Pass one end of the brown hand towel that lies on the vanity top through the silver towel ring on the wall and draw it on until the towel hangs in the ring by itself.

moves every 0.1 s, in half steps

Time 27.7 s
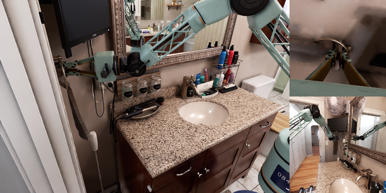C529 R409570430401508493492400500007e588496418

R508542506501500472500
R506546504501500470500
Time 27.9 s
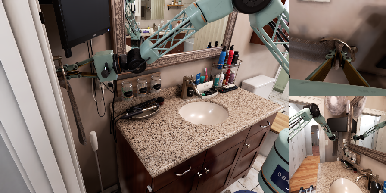C529 R410575430402518493482402499007e590494419

R502546500503500470500
R500542500503500472500
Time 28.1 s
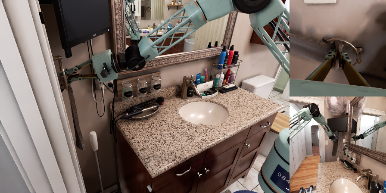C529 R410580430404528493472404498007e590494418

R498526500501500480500
hold
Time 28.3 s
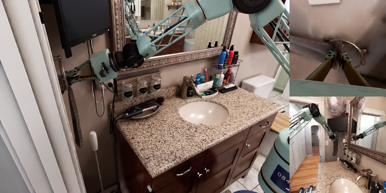C529 R410582431406533493467406498007e590494418

hold
hold
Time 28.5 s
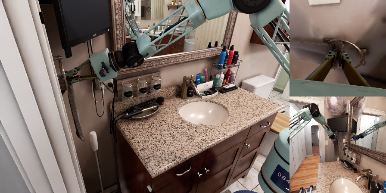C529 R410582431406534493466406498007e590494418

hold
hold
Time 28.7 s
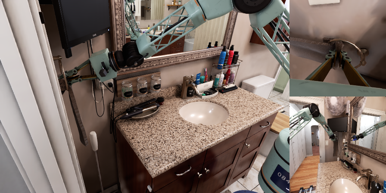C529 R410582431406534493466406498007e590494418

hold
hold
